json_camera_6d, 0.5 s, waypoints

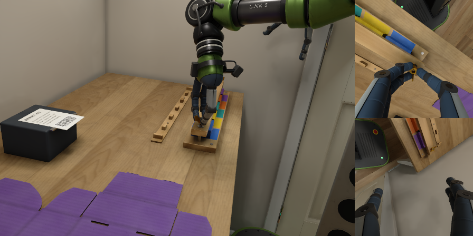R 367 -256 1075, -41 71 57, -70 -65 31, 126, tips 0 -75 146, 12 74 147, -12 74 147. L 60 -5 763, -10 90 43, 24 44 -86, 6, tips 0 14 145, 12 -10 147, -12 -9 147. Base. Camera 373, 9 -92 -39
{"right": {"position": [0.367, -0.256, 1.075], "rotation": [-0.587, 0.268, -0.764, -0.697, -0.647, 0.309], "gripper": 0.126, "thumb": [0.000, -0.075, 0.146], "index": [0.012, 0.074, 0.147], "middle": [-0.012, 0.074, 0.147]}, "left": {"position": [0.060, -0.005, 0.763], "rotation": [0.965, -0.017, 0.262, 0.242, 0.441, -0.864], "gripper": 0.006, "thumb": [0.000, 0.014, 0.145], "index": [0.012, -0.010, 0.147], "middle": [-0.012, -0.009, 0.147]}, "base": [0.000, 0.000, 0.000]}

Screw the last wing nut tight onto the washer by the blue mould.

{"right": {"position": [0.367, -0.256, 1.075], "rotation": [-0.587, 0.268, -0.764, -0.697, -0.647, 0.309], "gripper": 0.126, "thumb": [0.000, -0.075, 0.146], "index": [0.012, 0.074, 0.147], "middle": [-0.012, 0.074, 0.147]}, "left": {"position": [0.060, 0.001, 0.766], "rotation": [0.965, -0.017, 0.262, 0.242, 0.441, -0.864], "gripper": 0.000, "thumb": [0.000, 0.008, 0.143], "index": [0.012, -0.005, 0.145], "middle": [-0.012, -0.005, 0.145]}, "base": [0.000, 0.000, 0.000]}
